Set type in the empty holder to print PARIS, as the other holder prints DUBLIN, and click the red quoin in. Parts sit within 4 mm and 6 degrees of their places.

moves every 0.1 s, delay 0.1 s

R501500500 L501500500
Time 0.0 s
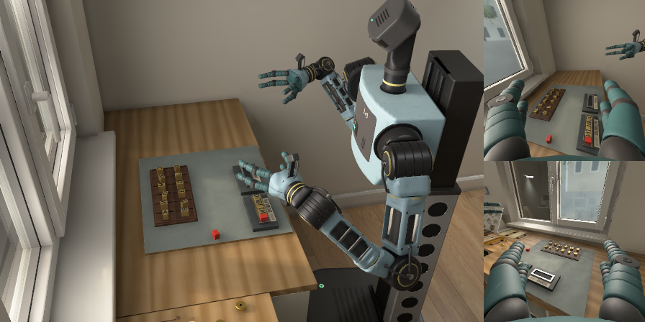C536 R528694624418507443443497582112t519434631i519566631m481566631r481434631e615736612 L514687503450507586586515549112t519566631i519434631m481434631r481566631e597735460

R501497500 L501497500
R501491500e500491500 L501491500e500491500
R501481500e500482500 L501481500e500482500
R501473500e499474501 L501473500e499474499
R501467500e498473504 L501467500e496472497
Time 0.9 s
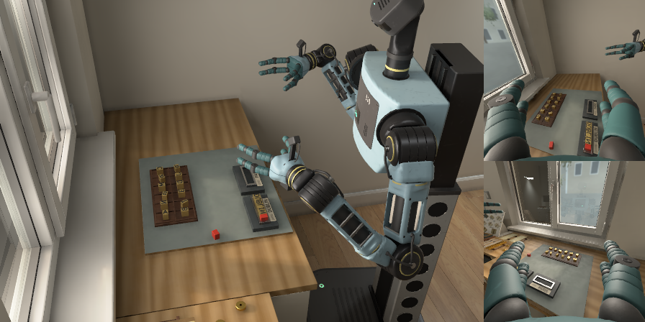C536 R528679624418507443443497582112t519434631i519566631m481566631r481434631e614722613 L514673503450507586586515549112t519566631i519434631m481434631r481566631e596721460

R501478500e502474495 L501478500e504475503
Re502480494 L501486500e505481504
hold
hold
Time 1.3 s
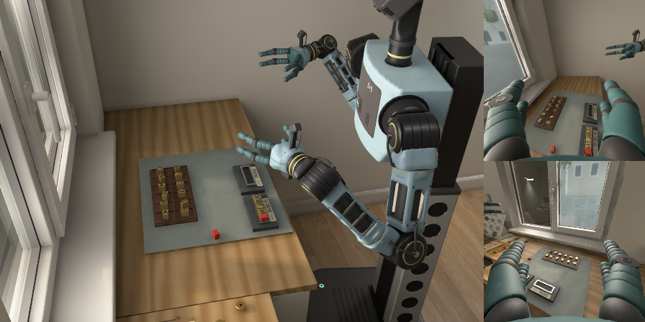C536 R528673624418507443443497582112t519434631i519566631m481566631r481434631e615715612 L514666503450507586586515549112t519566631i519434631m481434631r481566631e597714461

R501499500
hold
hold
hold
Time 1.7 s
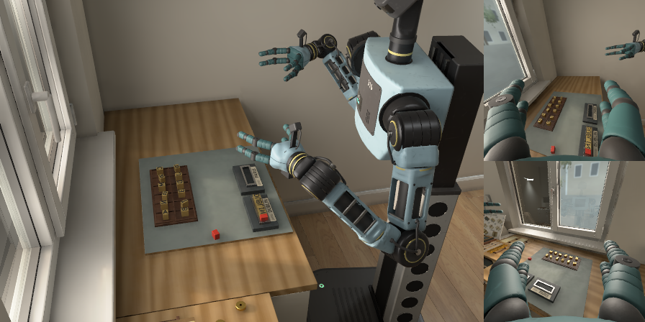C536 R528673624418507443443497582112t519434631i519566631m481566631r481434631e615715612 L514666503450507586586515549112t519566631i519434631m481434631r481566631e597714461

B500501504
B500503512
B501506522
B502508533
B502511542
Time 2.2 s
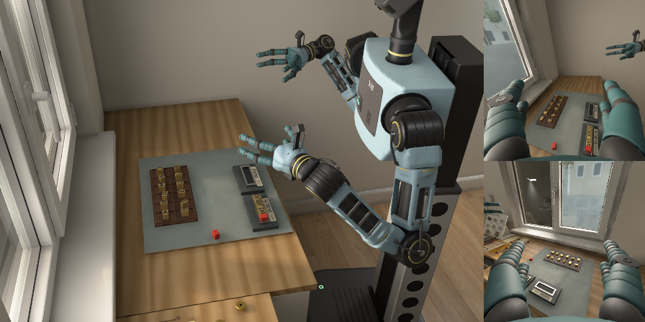C536 R524673619420507440440497580112t519434631i519566631m481566631r481434631e611715610 L516666498446507584584515552112t519566631i519434631m481434631r481566631e601714458

L500500498 B501513551
B501515559
B502517567
B502519572
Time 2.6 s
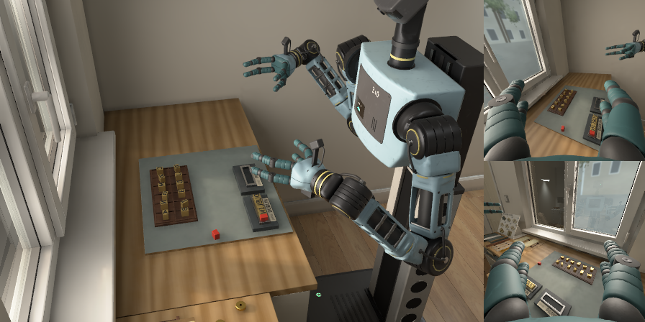C536 R512673595433507427426497567112t519434631i519566631m481566631r481434631e600715602 L525666474432507573573515567112t519566631i519434631m481434631r481566631e616714451

B502520577
B502521580
B502521583
B502521584
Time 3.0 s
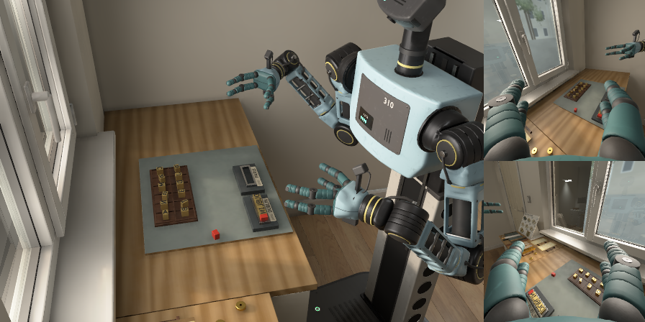C536 R503673566449507415414497551112t519434631i519566631m481566631r481434631e587715589 L541666450419507558558515580112t519566631i519434631m481434631r481566631e637714445

B502521583
B502521581
B502520578
B502519574
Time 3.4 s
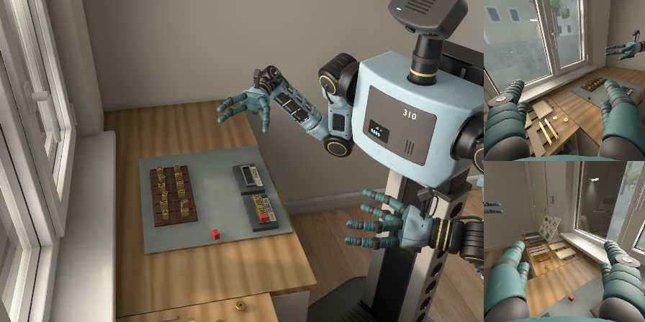C536 R501673530471507405404497529112t519434631i519566631m481566631r481434631e577715572 L565666426407507537538515591112t519566631i519434631m481434631r481566631e660714444

B502518568
B502516561
B502513554
B501511545
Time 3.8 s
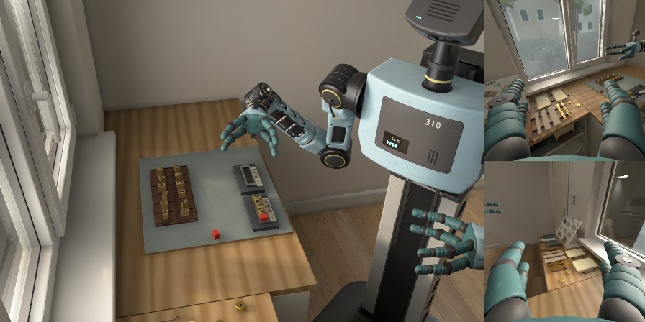C536 R507673498491507401400497509112t519434631i519566631m481566631r481434631e572715558 L591666411402507517518515597112t519566631i519434631m481434631r481566631e677714447

B501509536
B501507526
B501504516
hold
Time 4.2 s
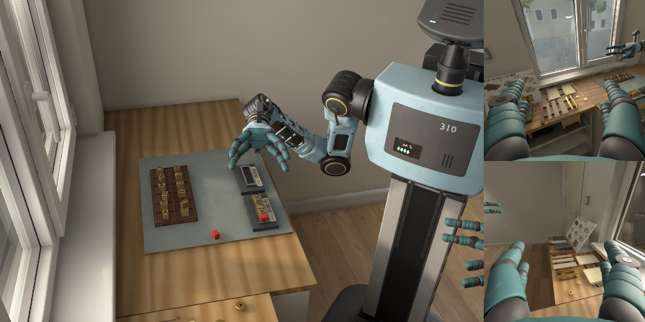C536 R511673487499507400400497500112t519434631i519566631m481566631r481434631e571715552 L602666406401507508509515598112t519566631i519434631m481434631r481566631e684714450

hold
hold
hold
hold
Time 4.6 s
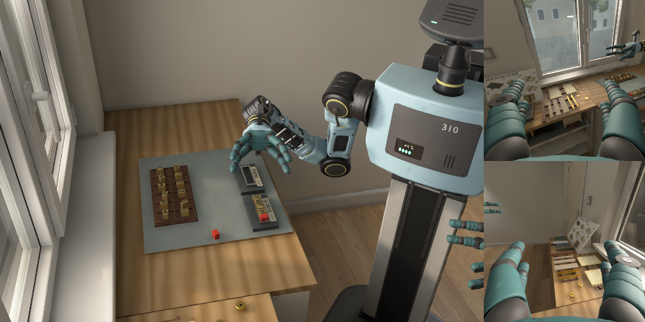C536 R510673487499507400400497500112t519434631i519566631m481566631r481434631e571715552 L602666407401507508509515598112t519566631i519434631m481434631r481566631e684714450

hold
hold
R500497502497500498500
R499493504494500495500e502498504
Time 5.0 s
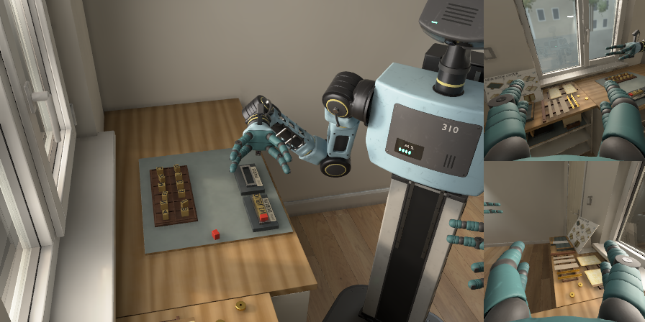C536 R511673487499507400400497500112t519434631i519566631m481566631r481434631e571715551 L602666406401507508509515598112t519566631i519434631m481434631r481566631e684714450

R497487507490501491500e504497508
R494482511486501486500e505495513
R490477517481502482500e507494514
R485472524476502477500e509492516
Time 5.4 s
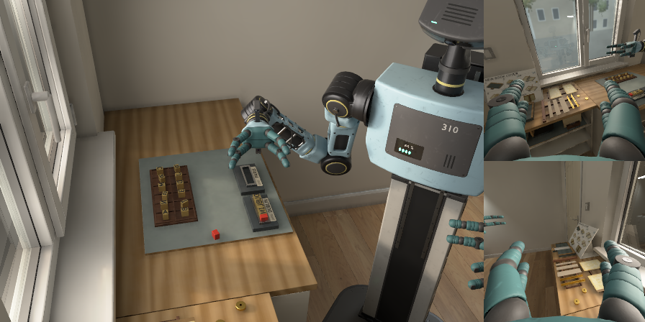C536 R509668489499495400400509501112t519434631i519566631m481566631r481434631e572714555 L602666406401507508509515598112t519566631i519434631m481434631r481566631e684714450

R479468533472503472500e511491518
R471466543468505467500e512489521
R462467556464506462500e514487523
R452470569459507458500e515484524
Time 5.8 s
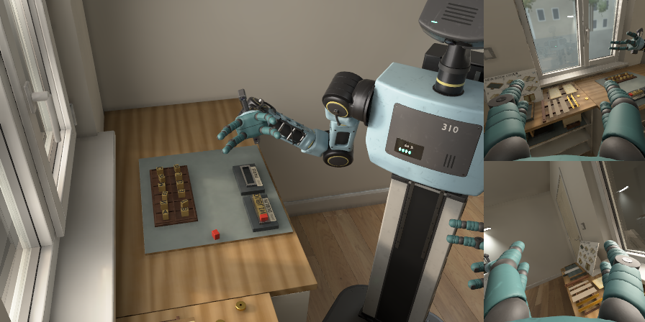C536 R499655503485462409411546495112t519434631i519566631m481566631r481434631e575710562 L602666406401507508509515598112t519566631i519434631m481434631r481566631e684714450

R443477584455509454500e516481525
R435488599452510450500e516479525
R430502613447511446500e516478525
R428517623440511441500e512479522
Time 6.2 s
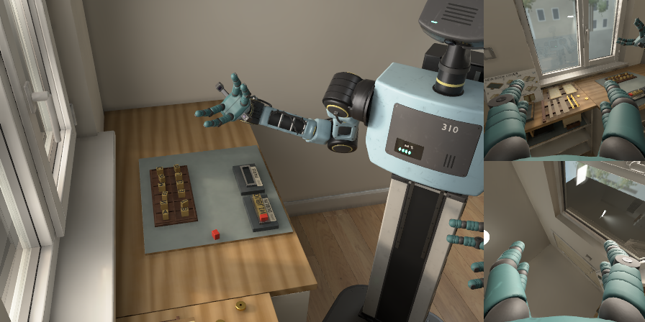C536 R478649535447439440447578467112t519434631i519566631m481566631r481434631e580703572 L602666407401507508509515598112t519566631i519434631m481434631r481566631e684714450

R430527616431508440500
R438531594423503444500
R449529566417501453500e479514490
R460528546414501462500e471521482
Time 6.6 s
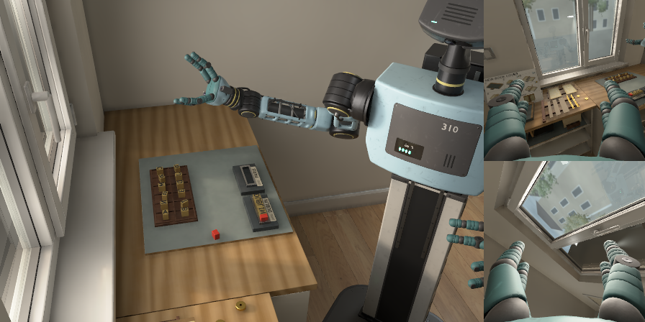C536 R454658570409460489491545411112t519434631i519566631m481566631r481434631e578700576 L602666407401507508509515598112t519566631i519434631m481434631r481566631e684714450

R472528535411505469500e466524476
R483530528409509474500e464521476
R492536522409512476500e464516479
R497543516411515478500e467509487
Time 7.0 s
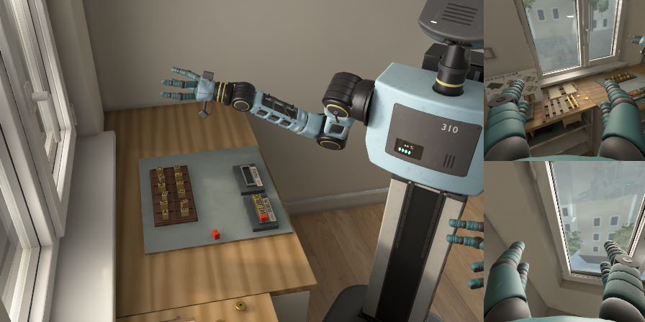C536 R446668581402493517487459410112t519434631i519566631m481566631r481434631e567707569 L602666407401507508509515598112t519566631i519434631m481434631r481566631e684714450

R500551511416517478500e471500498
R501556507422519477500e477491510
R504557504427521475500e481485518
R507553502434523474500e484480522
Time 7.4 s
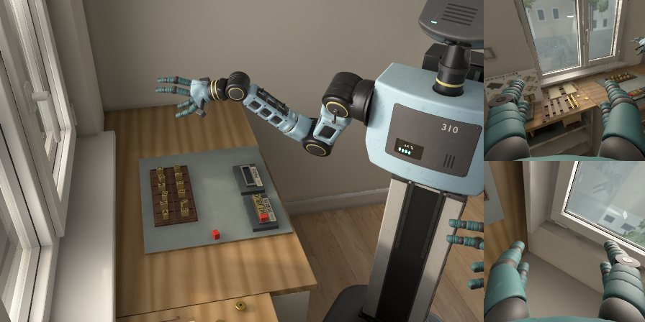C536 R446686585410539519458410487112t519434631i519566631m481566631r481434631e559706570 L602666407401507508509515598112t519566631i519434631m481434631r481566631e684714450

R512546500441524474500e486479523
R515537498448525474500e487479521
R517529496455526474500e488481518
R518522495462525475500e488482515
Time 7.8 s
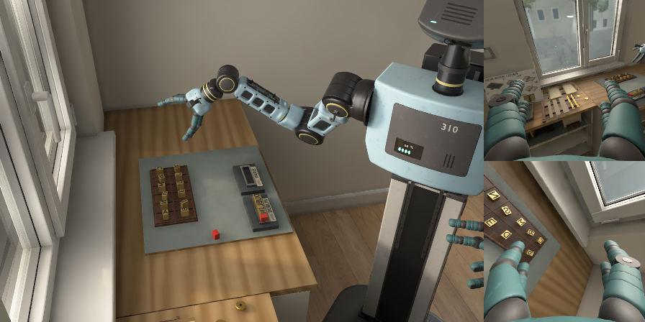C536 R450703584431572502441442557112t519434631i519566631m481566631r481434631e554699577 L602666407401507508509515598112t519566631i519434631m481434631r481566631e684714450

R518516495469523477500e490484513
R517511495475520480500e492486511
R514506496480517483500e493488509
R512504497485514486500e494490506
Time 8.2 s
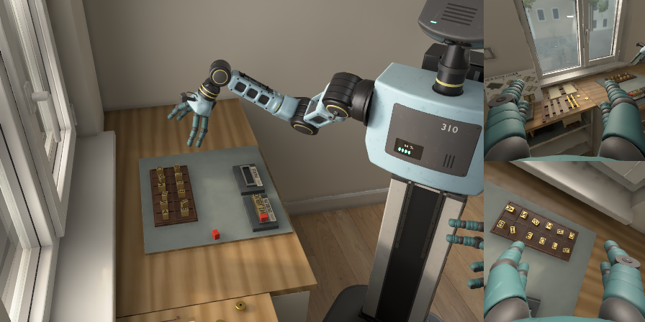C536 R457709582453587487453487587112t519434631i519566631m481566631r481434631e551694581 L602666407401507508509515598112t519566631i519434631m481434631r481566631e684714450

R509502497490510490500e495493504
R506501498494506494500
hold
hold
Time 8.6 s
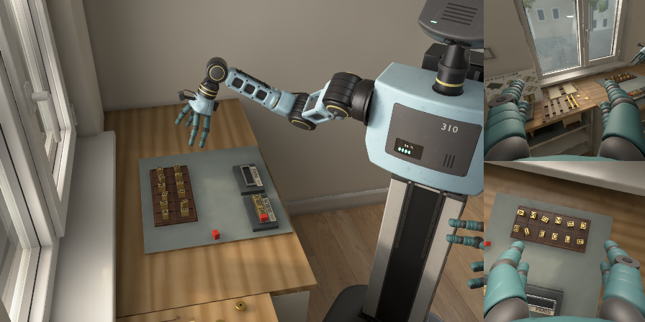C536 R459710581459590483461500592112t519434631i519566631m481566631r481434631e550692581 L602666407401507508509515598112t519566631i519434631m481434631r481566631e684714450

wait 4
R502499500
hold
hold
hold
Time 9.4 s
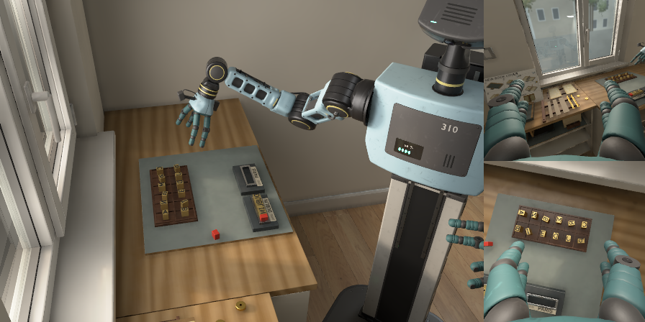C536 R459710581459590483461500592112t519434631i519566631m481566631r481434631e550693581 L602666407401507508509515598112t519566631i519434631m481434631r481566631e684714450

R500500500t500502500i500498500m500498500r500502500
R499502501t500512500i500488500m500488500r500512500
R496505502t500512500
R495508503t500511500i500489500m500489500r500511500
R493510504t500511499i500490499m500490499r500510499
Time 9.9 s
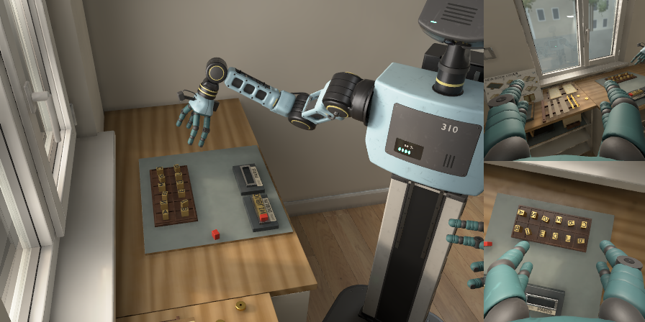C536 R458711582460590482460500592094t519445631i519556632m481556632r481444632e550692581 L602666407401507508509515598112t519566631i519434631m481434631r481566631e684714450

R492512504t500511500i500489500m500489500r500511500
R492512505t500511500i500489500m500489500r500511500
R492513505t500512500i500488500m500488500r500512500
R492512504t500512500i500489500m500489500r500511500
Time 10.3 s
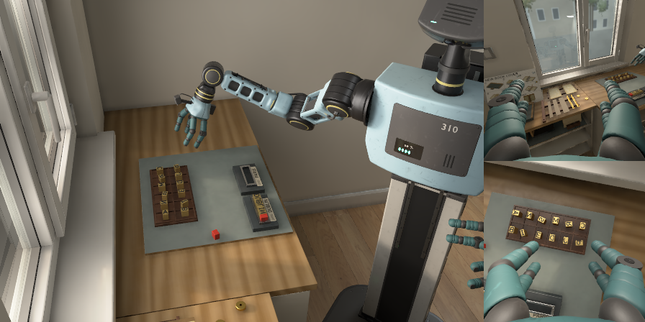C536 R455716583460590482460500592069t519458631i519544631m481544631r481456631e548693581 L602666407401507508509515598112t519566631i519434631m481434631r481566631e684714450

R491512504t500512500i500489500m500489500r500511500
R491512504t500512500i500488500m500488500r500512500
R492512505t500507500i500488500m500488500r500512500
R492512505t500505500i500489500m500489500r500511500
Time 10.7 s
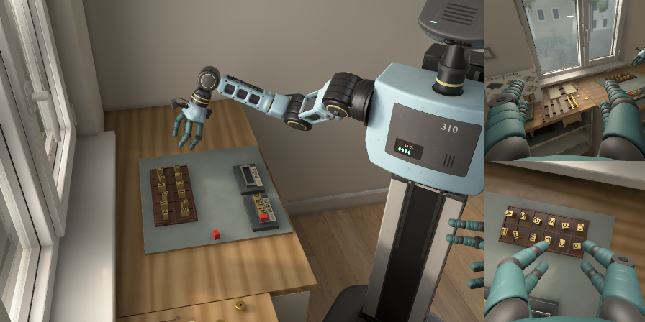C536 R452720585460590482460500592041t519473631i519530631m481531631r481469631e546692580 L602666407401507508509515598112t519566631i519434631m481434631r481566631e684714450

R492512505t500504500i500494500m500494500r500506500
R491512504t500505499i500493498m500493498r500507498
R492513504t500515495i500480493m500480493r500520493
R492513505500500501500t500501500i500499500m500499500r500501500
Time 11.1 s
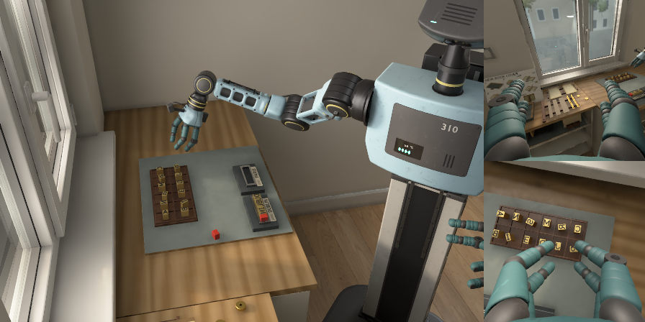C536 R449725586460590482460500592025t519479631i519521631m481521631r481479631e543692579 L602666407401507508509515598112t519566631i519434631m481434631r481566631e684714450

R492512505t500496501
R492512505i500509503m500509503r500491503
R492513504
R492514505
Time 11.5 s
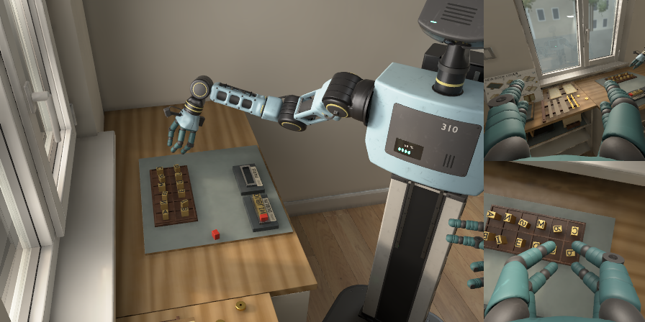C536 R445730588459590482460500592026t519479631i519521631m481521631r481479631e541692578 L602666407401507508509515598112t519566631i519434631m481434631r481566631e684714450

R491514505
R492513504
R494512503
R497508502
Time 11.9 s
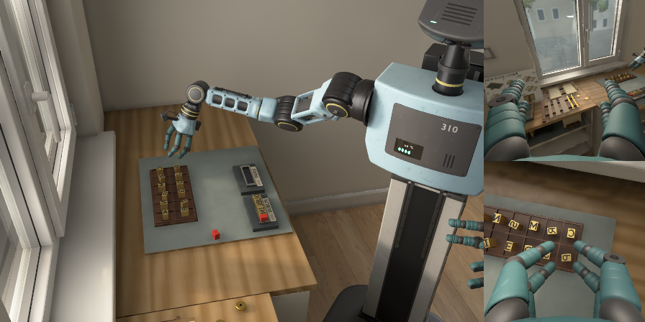C536 R442735590459590482460500592027t519478631i519521631m481521631r481479631e537691577 L602666407401507508509515598112t519566631i519434631m481434631r481566631e684714450

R498505501
R500502501
hold
R501500500
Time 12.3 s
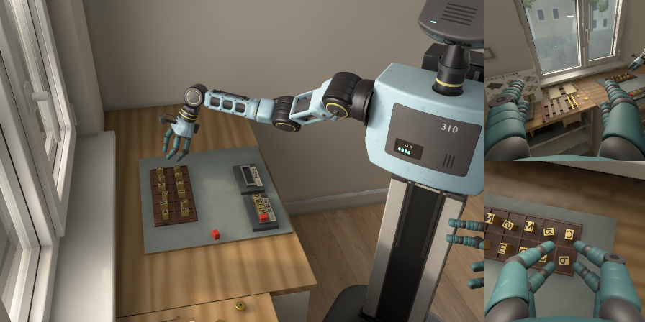C536 R441737590459589482460500592027t519478631i519521631m481521631r481479631e537691576 L602666407401507508509515598112t519566631i519434631m481434631r481566631e684714450

hold
hold
R501500500
hold
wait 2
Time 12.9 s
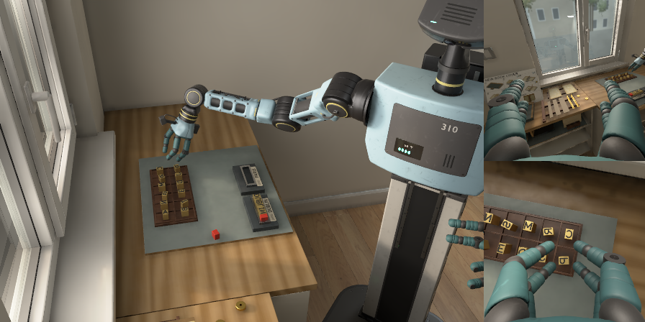C536 R441737590459589482460500592027t519478631i519521631m481521631r481479631e537691576 L602666407401507508509515598112t519566631i519434631m481434631r481566631e684714450

R500504499500499501500
R499510498500498501500
R499516498
R500518499
R501518499
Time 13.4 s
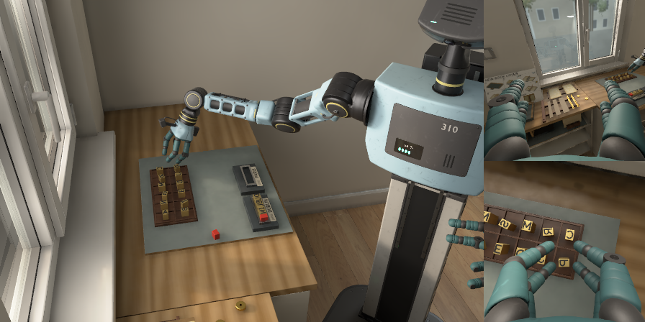C536 R441742590459589481459500591027t519478631i519521631m481521631r481479631e536692575 L602666407401507508509515598112t519566631i519434631m481434631r481566631e684714450

R501517500t500504500i500495500m500495500r500505500
R501513500
R501509500t500504500i500495500m500495500r500505500
R501505499t500504500i500495500m500495500r500505500
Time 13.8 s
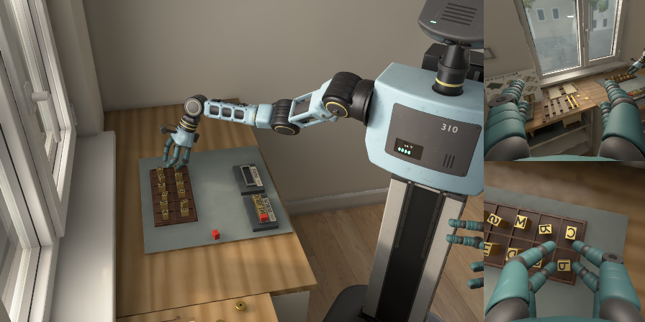C536 R441747590459589481459500591020t519482631i519517631m481518631r481482631e535693574 L602666407401507508509515598112t519566631i519434631m481434631r481566631e684714450

R501503500t500504500i500495500m500499500r500500499
Rt500504500i500495500r500500499
Rt500504500i500495500m500499499
Rt500504500i500495500
